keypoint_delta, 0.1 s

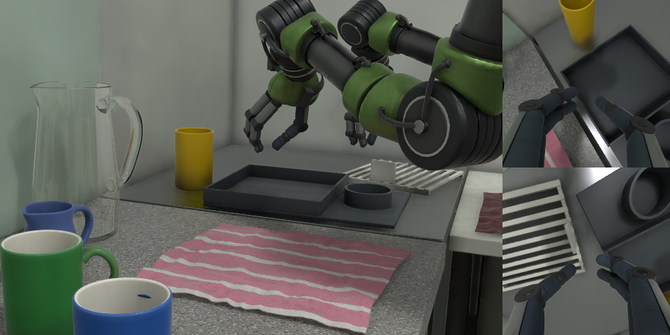R 238 221 1372, -9 100 -2, -67 -8 -74, 29, tips 0 -23 145, 12 23 147, -12 23 147. L 35 199 1169, -36 86 36, 84 13 52, 26, tips 0 22 146, 12 -21 146, -12 -21 146. Base. Camera 323, 1 21 98, 100 -3 0

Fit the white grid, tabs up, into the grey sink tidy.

R524500489518497512521504497t500500500i500500500m500500500 L509496498513501507509509495t500500500i500500500m500500500
